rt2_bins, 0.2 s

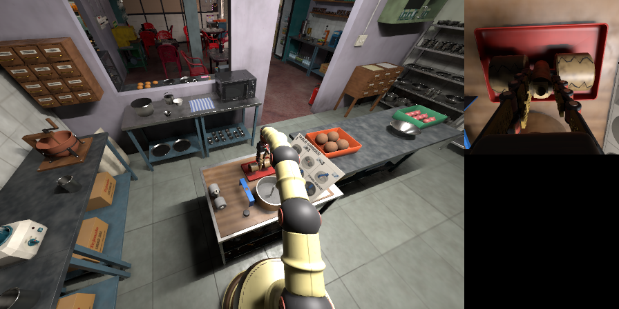R 845 -55 130, -2 0 -100, 33 -94 -1, 32. Base. Camera 68 188 1026, 69 -2 -73, -3 -100 0

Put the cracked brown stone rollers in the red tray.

0 128 128 117 128 128 128 254 128 128 128
